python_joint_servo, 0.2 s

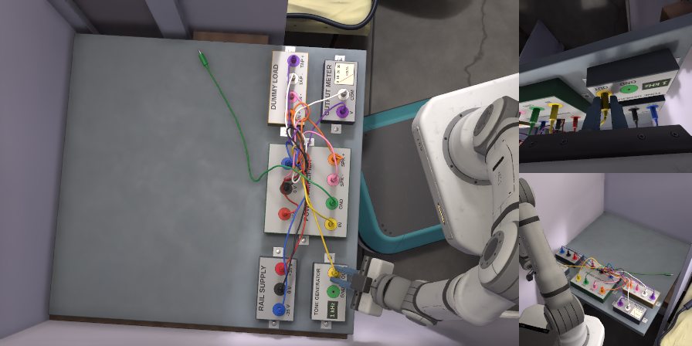R joints -47 34 137 90 -40 -14, 420 179 61, 55 -35 -76, 53 85 0, 14. Torso joints 507. Base. Camera 551 51 1427, -2 -9 -100, -96 27 -1
arm.servo_j([-0.823, 0.587, 2.394, 1.577, -0.693, -0.252])
arm.gripper.move(0.014)
torso.move(0.507)
base.move(0.000, 0.000, 0.000)

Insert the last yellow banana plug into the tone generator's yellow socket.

arm.servo_j([-0.824, 0.585, 2.395, 1.575, -0.692, -0.251])
arm.gripper.move(0.026)
